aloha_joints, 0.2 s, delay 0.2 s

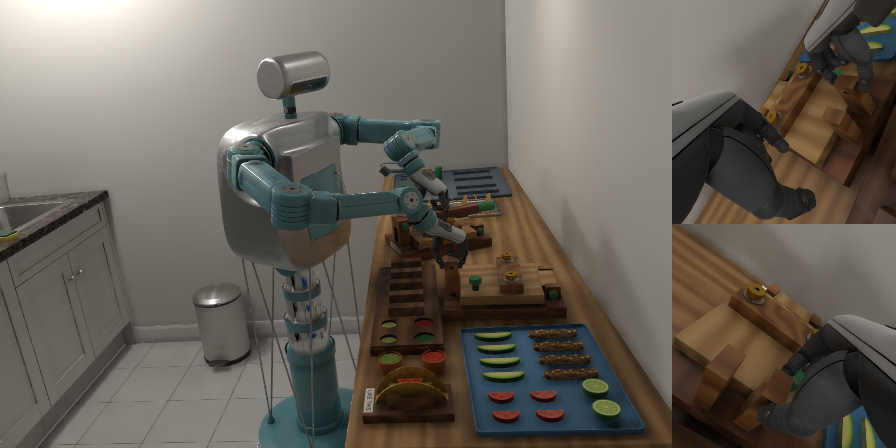R joints 83 37 -90 90 -115 48 -138, 568 -113 124, -7 16 -98, 93 36 -1, 17, tips 15 24 124, 15 67 125, 7 45 62. L joints 88 18 -84 108 49 -91 82, 476 8 201, -2 0 -100, -100 8 2, 29, tips 15 -16 125, 15 -77 125, 7 -44 74. Torso joints 368. Base. Camera 1092 -1466 734, -51 80 -31, 86 50 -11
[1.532, 0.321, -1.470, 1.882, 0.858, -1.585, 1.439, 0.31, 0.015, -0.016, 0.125, 0.015, -0.077, 0.125, 0.007, -0.044, 0.074, 1.443, 0.649, -1.567, 1.566, -2.004, 0.832, -2.404, 0.18, 0.015, 0.024, 0.124, 0.015, 0.067, 0.125, 0.007, 0.045, 0.062, 0.368, 0.000, 0.000, 0.000]

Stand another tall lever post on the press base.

[1.532, 0.321, -1.470, 1.882, 0.858, -1.585, 1.439, 0.30, 0.015, -0.015, 0.125, 0.015, -0.077, 0.125, 0.007, -0.044, 0.074, 1.424, 0.644, -1.573, 1.554, -2.021, 0.814, -2.401, 0.02, 0.016, 0.044, 0.119, 0.018, 0.049, 0.120, 0.007, 0.045, 0.063, 0.368, 0.000, 0.000, 0.000]
